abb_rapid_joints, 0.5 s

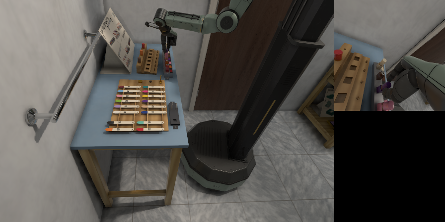R joints 11 11 77 -36 -93 97, 509 -207 862, 0 1 -100, -31 -95 -1, 11, tips 20 35 149, 21 78 150, 9 52 84, -13 50 75. Torso joints 816. Base. Camera 328 938 1415, 9 -71 -69, -98 -18 6
MoveAbsJ [10.8,11.5,77.0,-36.3,-93.4,96.6], vmax, fine, tool0;
g_MoveTo 11.0;
Set_thumb [19.6,35.0,148.5];
Set_index [20.9,78.2,150.0];
Set_middle [8.5,52.0,84.1];
Set_ring [-13.3,50.4,74.9];
Set_torso [815.5];
Set_base [0.0,0.0,0.0];

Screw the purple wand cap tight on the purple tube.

MoveAbsJ [16.3,-0.7,91.7,-29.3,-67.4,55.1], vmax, fine, tool0;
g_MoveTo 11.3;
Set_thumb [19.9,35.5,148.6];
Set_index [20.8,78.0,150.0];
Set_middle [7.8,51.8,88.7];
Set_ring [-13.3,48.5,79.9];
Set_base [0.1,0.0,0.0];
